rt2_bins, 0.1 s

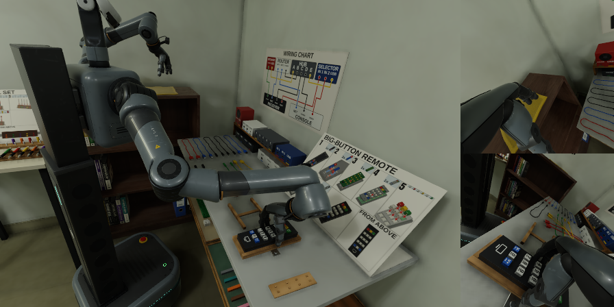R 254 -638 31, -5 2 -100, 42 91 -1, 63, tips 17 5 124, 27 84 125, 6 83 124, -13 41 60. L 428 216 411, 0 0 -100, -82 -57 0, 96, tips 17 13 122, 29 -106 123, 6 -107 125, -18 -107 121. Camera -232 -870 555, 67 59 -44, 68 -73 6

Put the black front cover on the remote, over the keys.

0 126 129 129 127 124 128 90 128 128 128 128 128 128 128 128 128 128 128 128 128 128 128 128 128 128 0 128 128 128 128 128 128 128 128 128 128 128 128
